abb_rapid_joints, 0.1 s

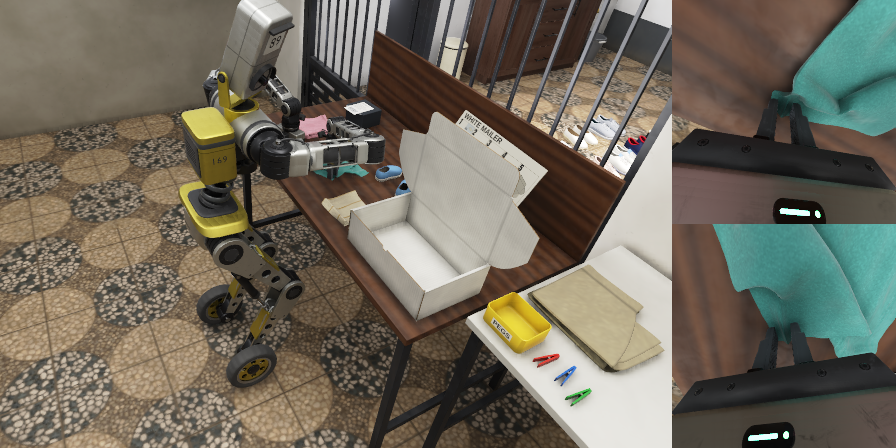R joints 87 9 -104 92 86 -75 -27, 399 24 793, 0 0 -100, 94 34 1, 20. L joints 100 56 -124 131 77 -67 94, 312 208 793, 0 0 -100, 31 -95 0, 19. Torso joints 345. Base. Camera -437 -1236 1824, 44 63 -64, 86 -51 8
T_ROB_R: MoveAbsJ [86.5,9.2,-104.2,91.5,85.9,-75.3,-26.5], vmax, fine, tool0;
T_ROB_R: g_MoveTo 19.6;
T_ROB_L: MoveAbsJ [99.5,56.0,-123.6,130.9,76.7,-67.2,93.8], vmax, fine, tool0;
T_ROB_L: g_MoveTo 18.6;
Set_torso [344.6];
Set_base [0.0,0.0,0.0];

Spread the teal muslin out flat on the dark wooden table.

T_ROB_R: MoveAbsJ [86.3,9.1,-104.1,91.0,86.3,-75.4,-27.1], vmax, fine, tool0;
T_ROB_R: g_MoveTo 13.6;
T_ROB_L: MoveAbsJ [99.2,56.1,-123.8,130.8,76.3,-66.9,93.7], vmax, fine, tool0;
T_ROB_L: g_MoveTo 13.6;
